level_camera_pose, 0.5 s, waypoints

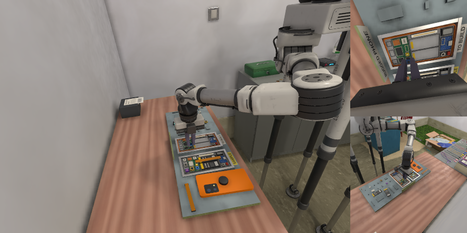R 12 498 585, 0 100 0, 99 0 16, 10. Base. Camera 544, -6 53 85, 99 11 0
R503625396500600500599500516010 B500500500

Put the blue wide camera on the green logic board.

R503626396500600500599500514008
